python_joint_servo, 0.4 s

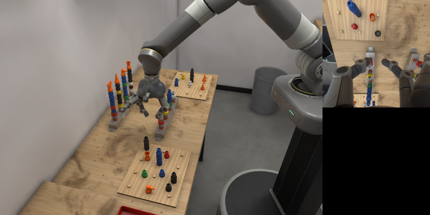R joints 8 42 -5 92 -10 52 -4, 658 -118 147, 4 -1 -100, 92 -40 4, 30, tips 0 -28 176, 30 124 157, 0 25 178, -30 125 157. Torso joints 804. Base. Camera 708 776 840, -8 -80 -60, -99 12 -2
arm.servo_j([0.131, 0.726, -0.082, 1.605, -0.170, 0.902, -0.065])
arm.gripper.move(0.030)
arm.move_thumb(0.000, -0.028, 0.176)
arm.move_index(0.030, 0.124, 0.157)
arm.move_middle(0.000, 0.025, 0.178)
arm.move_ring(-0.030, 0.125, 0.157)
torso.move(0.804)
base.move(0.000, 0.000, 0.000)

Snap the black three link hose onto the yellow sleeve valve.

arm.servo_j([0.032, 0.831, -0.081, 1.521, -0.158, 0.868, 0.048])
arm.move_index(0.030, 0.124, 0.158)
arm.move_middle(0.000, 0.026, 0.178)
arm.move_ring(-0.030, 0.124, 0.158)
